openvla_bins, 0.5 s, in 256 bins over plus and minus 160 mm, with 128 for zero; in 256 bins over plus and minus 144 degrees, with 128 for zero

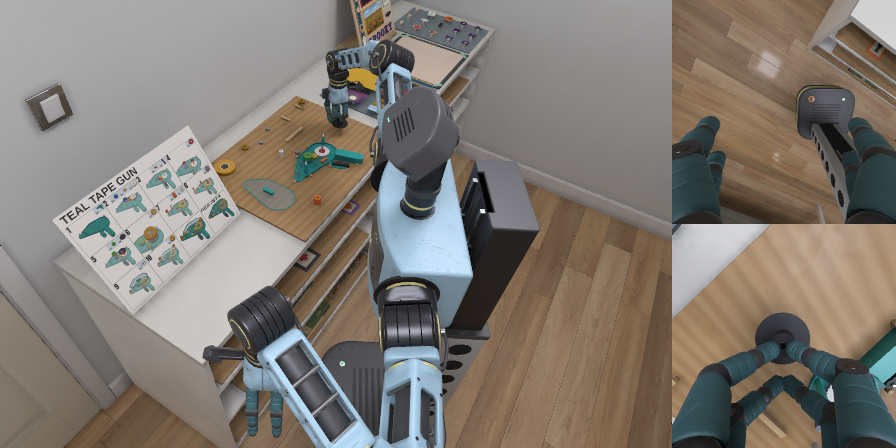R -2 -371 1649, -6 66 75, 37 72 -59, 5, tips 18 -12 130, 19 10 130, -19 5 130, -19 -6 130. L -109 270 778, -5 66 75, 3 -75 67, 112, tips 19 66 131, 19 -66 131, -19 -66 131, -19 66 131. Base. Camera 1064, 6 -66 -75

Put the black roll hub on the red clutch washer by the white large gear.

94 176 63 129 118 117 0 128 128 128 128 128 128 128 128 128 128 128 128 128 129 128 128 128 128 255 128 128 128 128 128 128 128 128 128 128 128 128 128 128 128
